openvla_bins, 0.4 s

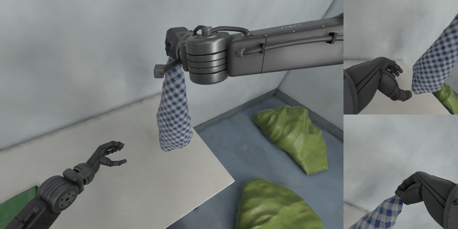R -2 -166 431, -16 10 98, -21 -97 7, 0, tips 13 46 99, 19 45 105, 4 47 105, -11 41 103, -23 43 92. L -177 138 552, 81 9 58, 34 74 -58, 49, tips 13 -8 104, 18 -70 105, 3 -70 105, -11 -71 102, -23 -73 92. Base. Head 0 49. Camera 1573, 0 -66 -75

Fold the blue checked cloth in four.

127 116 115 128 128 128 0 128 128 128 128 128 128 128 128 128 128 128 128 128 128 128 128 116 114 128 128 128 157 128 128 128 128 128 128 128 128 128 128 128 128 128 128 128 128 128 128 128 128
